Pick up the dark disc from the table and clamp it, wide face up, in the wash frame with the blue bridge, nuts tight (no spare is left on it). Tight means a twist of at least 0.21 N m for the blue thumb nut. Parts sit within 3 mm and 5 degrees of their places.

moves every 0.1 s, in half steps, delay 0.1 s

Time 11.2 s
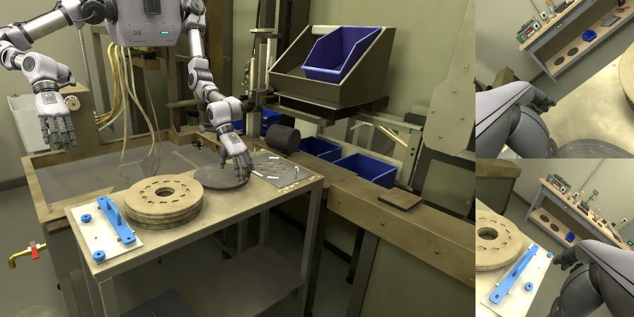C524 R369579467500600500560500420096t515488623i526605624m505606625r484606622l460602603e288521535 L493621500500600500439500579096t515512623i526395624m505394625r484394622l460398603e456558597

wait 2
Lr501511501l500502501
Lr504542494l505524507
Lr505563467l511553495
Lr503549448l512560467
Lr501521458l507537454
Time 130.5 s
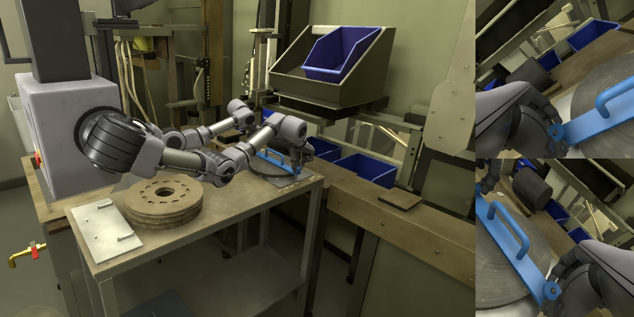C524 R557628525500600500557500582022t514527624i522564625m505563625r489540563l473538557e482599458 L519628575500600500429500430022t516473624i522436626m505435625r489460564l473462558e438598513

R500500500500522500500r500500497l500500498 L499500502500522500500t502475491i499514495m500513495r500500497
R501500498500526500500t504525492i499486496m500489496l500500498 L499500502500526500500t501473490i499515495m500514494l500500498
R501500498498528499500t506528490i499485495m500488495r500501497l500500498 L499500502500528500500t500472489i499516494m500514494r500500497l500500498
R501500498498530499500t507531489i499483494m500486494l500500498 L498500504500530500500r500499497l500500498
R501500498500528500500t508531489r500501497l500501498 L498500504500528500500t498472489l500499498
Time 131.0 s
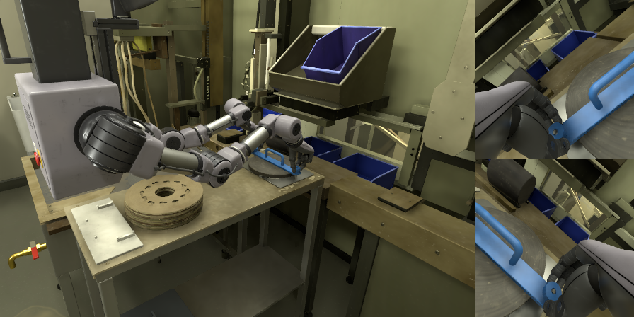C524 R557628525500600500574500567021t511527624i522564626m505563625r488541558l473538554e479599460 L519629575500600500415500448020t519472624i522436625m505436625r488459559l473462555e436599516

R500500500500528500500t509530489r500501498l500501498 L498498504500528500500r500499497l500499498
R499500502500526500500m500488494l500501498 L498498504500526500500
R499500502500522500500 L498500504500524500500t496472489i499514495r500499498l500499498
R499500502500518500500 L498498504501520498500
R498500504500516500500t511530488i498482493m500489495r500501499l500501499 L498498504500516500500t494473489
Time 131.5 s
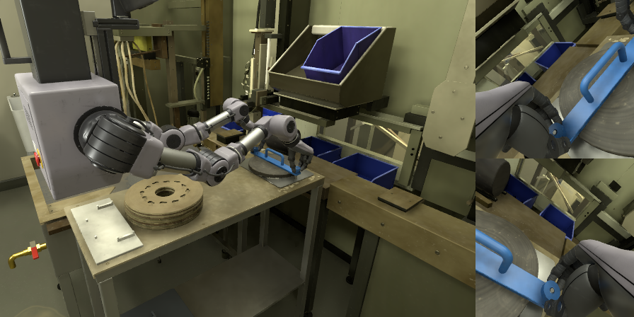C524 R558628525500600500586500550020t510528624i522564626m505561624r488542557l473539552e476599462 L519629575500600500406500467020t520471624i522437625m505436625r488458556l472461552e435598519

R498500504500512500500 L500500504500514500500
R498500504500508500500 L500500504
Rt513531488
hold
hold
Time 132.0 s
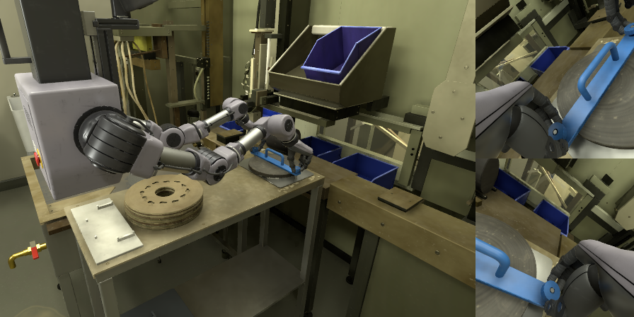C524 R558628525500600500589500545020t511527624i522564625m505561624r488543556l472540551e476599463 L519629576500600500404500472021t516472624i522436625m505437625r488458556l472461551e435597521

R498500504500500500500t507516496i499490497m500495498 Lt498485496i500507498m500507498
Rt499500500i500499500m500499500 Lt501500500i500501500m500501500
Rt499500500i500501500m500501500 Lt500501500i500499500m500499500
Rt500500499
Rt501500500i500501500m500501500 Lt499500500i500499500m500499500
Ri500501500m500501500 Li500499500m500499500
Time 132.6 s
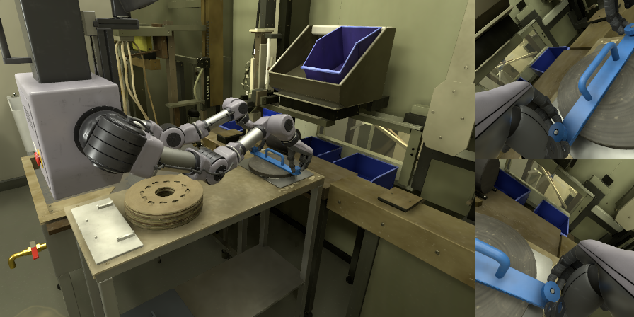C524 R558628525500600500589500545024t509525624i522566626m505563625r488543556l472540551e476599463 L519629576500600500404500473025t516475624i522434625m505435625r488458556l472461551e435597521

Rt502496500i500505500m500505500r500500501 Lt499504500i500495500m500494500
Rt504495500i501506500m500509500r500498505l500499504 Li501494500m500493500r500502505l500501504
Rt505496500m500508500r500497506 Lr500501505
Rt503500501m500504501r500498507l500499505 Lt499500500i500498500m500498500r500500506l500501505
Rr500499505l500499504 Lr500501505l500501504
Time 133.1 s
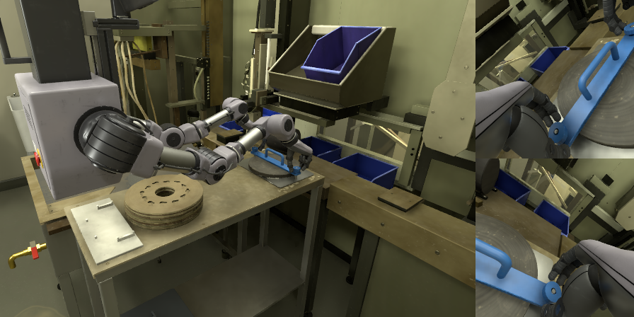C524 R558628525500600500589500545037t514520624i523572626m505572625r489540562l473539555e476599463 L519629576500600500404500473035t515479624i523428625m505428625r488459561l473462556e435597521

Rr500500504l500499504 Lr500501505l500501504
Lr500501503
hold
Rl500500501
R500500500500484500500 L500500500500484500500
R498500499500454500500 L501500498500454500500
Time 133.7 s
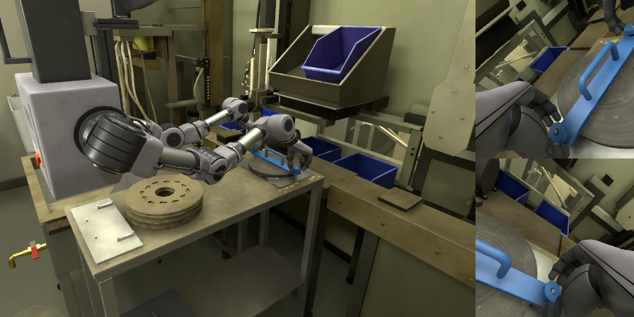C524 R558628525500600500589500546035t514522625i523572626m505572626r489540566l473538559e476599463 L519628576500600500404500472035t515478624i523428625m505428625r489460566l473463559e435597520

R499500497500432500500 L500500496500432500500
R502500496500424500500 L501500494500424500500
R501498498500440500500 L503498499500440500500
R500498500502470501500 L502500501502470501500
R499498502502492501500
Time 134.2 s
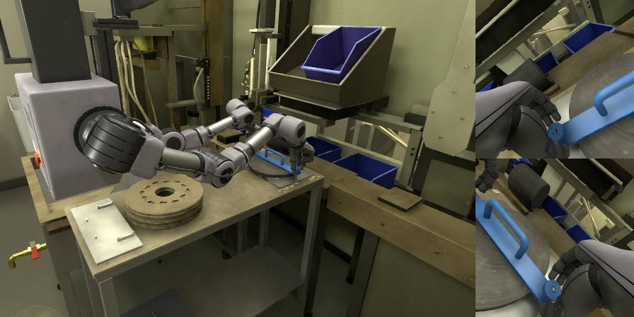C524 R558628525501600500553500585035t514522625i523572626m505572626r489540566l473538560e483598458 L519628575501600499432500427035t515478624i523428625m505428625r489460566l473463559e438598512

hold
Rt501506500i500495500m500496500 Lt500497500i500502500m500503500
Rt501507500i499493500m500494500 Lt500495500i500504500m500504500
Rt500507500i499493500 Lt500495500m500504500
Rt500501500i499493500m500494500 Lt500496500i500504500m500504500
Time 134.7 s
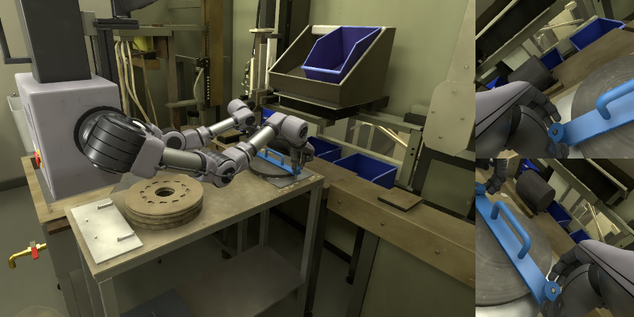C524 R557628525500600500552500586026t515526625i522567626m505567626r489540566l473538560e483598458 L519628575500600500433500426028t515475624i522431625m505431625r489460566l473463559e438598512

Rt500501499i500498499m500494500 Lt500496500i500504500m500504500
Rm500497500 Lt500501500i500504500m500499500
Rt501516496i499491498m500496498r500500499l500500499 Li500504500m500499500
R500502500500504500500t502525493i499487497m500492496r500500497l500500497 L500500500500502500500t501492499i500501500m500504499
R500502500500508500500t502526492i499486496m500490495 L500500500500506500500t502481495i499507498m500510497r500500498l500500498
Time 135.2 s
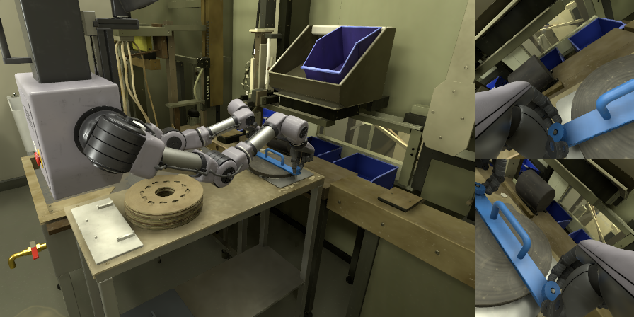C524 R557628525500600500552500585023t515526625i522565626m505564626r489540565l473538559e483598458 L519628575500600500433500426026t515475625i522435625m505433625r489460566l473463559e438598512

R500500500500510500500t503527491i499486495r500500497l500500498 L500500500500512500500t502480494i499508497r500500497
R500500500500514500500t504529490i499484495m500489495r500500497l500500498 L499500502500516500500t502479493i499510497m500510496r500500497l500500497
R500500500500520500500t504525492i499487496m500491496l500500498 L499500502500520500500t501478493i499510497m500510496r500500497
R502500501500524500500r500500497l500500498 L499500502500524500500t501476492i499511497m500511496r500500497l500500498
R503500499498526499500t505526491i499486495m500489495l500501498 L499500502500526500500t500474490i499513496m500512495r500500497l500500498
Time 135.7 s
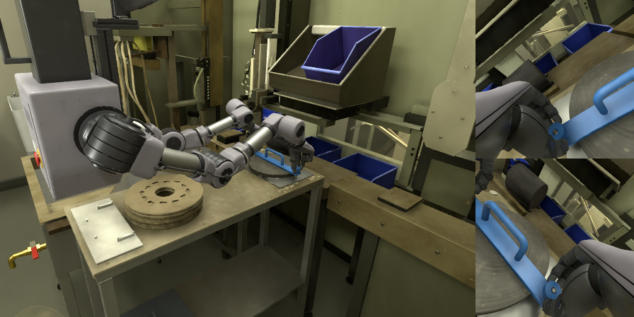C524 R557628525500600501563500578021t513528624i522564626m505564625r489540561l473538555e480599459 L519628575500600500423500436022t517472624i522435625m505435625r489460562l473463556e437599514

R503500499498528499500t507529490i499484495m500488495r500501497l500501498 L499500502500528500500t500471489i499515495m500513495r500499497l500500498
R503500499500530500500t508532488i499483494m500487494l500501498 L499500502498530499500t499471488m500513494r500499497l500499498
R503500499500528500500t510533487m500486493r500501498l500501498 L501498503500528500500l500499498
R503500499498526499500r500501499 L500498504500526500500t497471489r500499498l500499498
R503500497498526499500t511533487r500501499l500501499 L500498504500524500500
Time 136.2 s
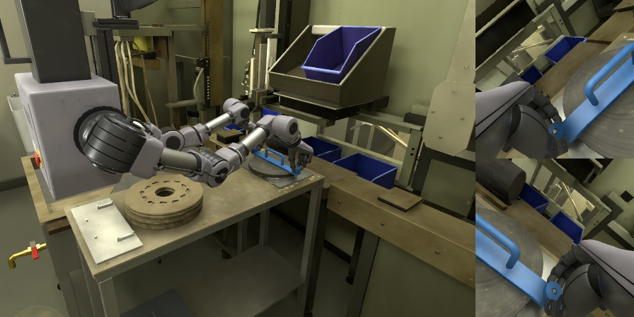C524 R557628525500600500580500560021t510528624i522563626m505564625r488541557l472539552e477599462 L519628575500600500410500457020t519470624i522436625m505435625r488459557l473462553e436598518

R503500497500524500500 L500498504500522500500
R501500498500518500500 L500498504500518500500t494472488r500499499l500499499
R498500504500514500500t510533487i498480493m500490496r500501499 L500498504500514500500
L500498504500510500500
R498500504500504500500
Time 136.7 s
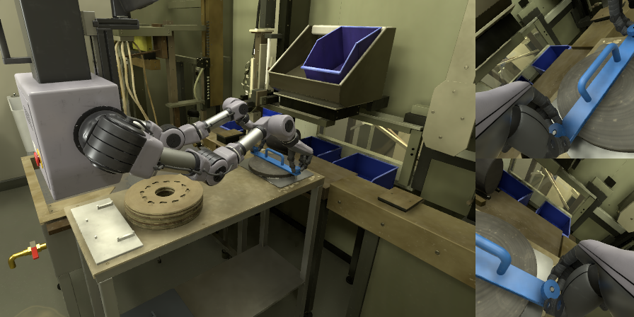C524 R558628524500600500589500546019t512529624i522565626m505561624r488543556l472540551e476599463 L519629574500600499404500471018t519470624i522438624m505435625r488457556l472461551e435597520

L497498512t496473489i500508497m500516493l500499499
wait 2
R500500504
Rt506517495i499489497m500496498 Lt497486496i500504499m500509497
Rt500501500i500500501m500499500 Lt501500500i500501500m500501500
Rt500499500i500501500m500501500 Lt500501500i500499500m500499500
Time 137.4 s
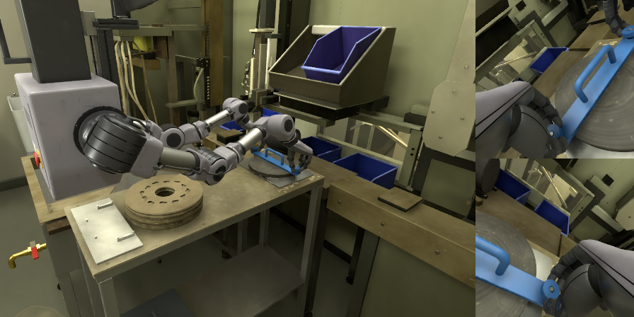C524 R558628525500600500589500545021t512527624i522565626m505561624r488543555l472540551e476599463 L519628575500600499404500473019t517470624i522439624m505433625r488457556l472460550e435597520

hold
Rt501500500i500501500m500501500 Lt498500500m500499500
Ri500501500m500501500 Li500500499m500499500
Rt501496499i500505499m500505500r500500501 Lt499504500i500496500m500495500r500500501l500500501
Rt502495499i501506499m500511501r500498505l500499504 Lt498506499i501494500m500495500r500502505l500501504
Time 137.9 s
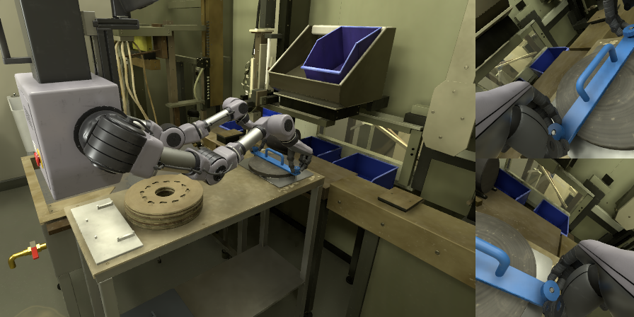C524 R558628525500600500589500545027t512524625i522568626m505564624r488543555l472540551e476599463 L519628576500600500404500473026t517473624i522434624m505430625r488457556l472460551e435597521

Rt503495499r500499505 Lt498506500i501493501m500497500r500503506
Rt502499500i500501500m500504501r500499505l500499505 Lt499503500m500501500r500502507l500501504
Rr500499505l500499504 Li500498501r500501505l500501504
Rr500499505l500499504 Li500501500m500501500r500500504l500501504
Rr500499504 Li500501500l500501503
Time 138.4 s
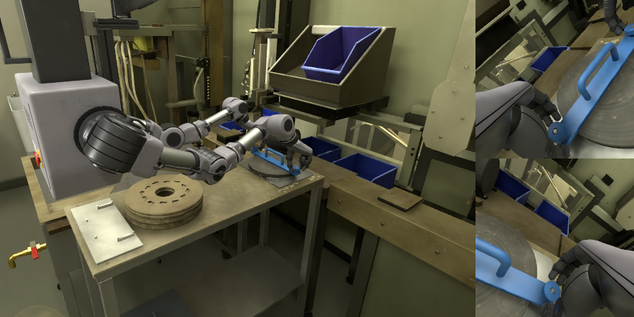C524 R557628525500600500589500545036t515521624i523572626m505572625r489541564l473538558e476599463 L519628576500600500404500473035t515479624i523428625m505428625r489460565l473462557e435597521

Rt500501500 Ll500501502
hold
R500500500500484500500 L500500500500484500500
R497500501500454500500 L502500501500454500500
R498500499500432500500 L503502499500434500500
R501500498500424500500 L503502497500426500500
